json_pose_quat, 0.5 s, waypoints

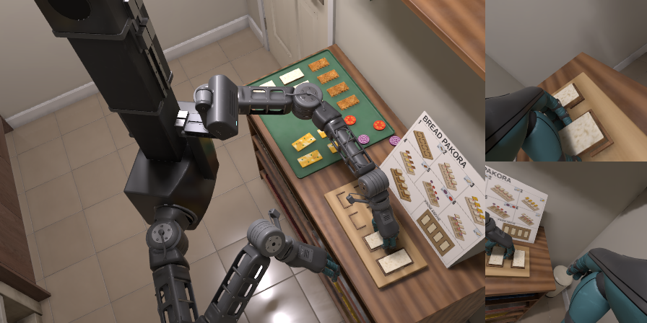R 451 -252 1134, 0 0 -100, 100 0 0, 96, tips 15 -12 123, 21 106 124, 4 106 125, -13 107 122. L 641 -13 835, 1 0 -100, -57 82 0, 45, tips 15 -15 124, 24 -75 126, 6 -75 125, -10 -41 64. Base. Camera 541 -691 2404, -23 49 -84, 97 21 -14
{"right": {"position": [0.451, -0.252, 1.134], "rotation": [0.000, -0.707, -0.707, 0.000], "gripper": 0.096, "thumb": [0.015, -0.012, 0.123], "index": [0.021, 0.106, 0.124], "middle": [0.004, 0.106, 0.125], "ring": [-0.013, 0.107, 0.122]}, "left": {"position": [0.641, -0.013, 0.835], "rotation": [0.002, -0.297, 0.955, -0.001], "gripper": 0.045, "thumb": [0.015, -0.015, 0.124], "index": [0.024, -0.075, 0.126], "middle": [0.006, -0.075, 0.125], "ring": [-0.010, -0.041, 0.064]}, "base": [0.000, 0.000, 0.000]}

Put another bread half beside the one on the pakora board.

{"right": {"position": [0.451, -0.251, 1.134]}, "left": {"position": [0.642, -0.013, 0.836], "rotation": [0.003, -0.297, 0.955, -0.002], "gripper": 0.053, "thumb": [0.015, -0.010, 0.124], "index": [0.024, -0.080, 0.126], "middle": [0.006, -0.080, 0.125], "ring": [-0.010, -0.042, 0.064]}}
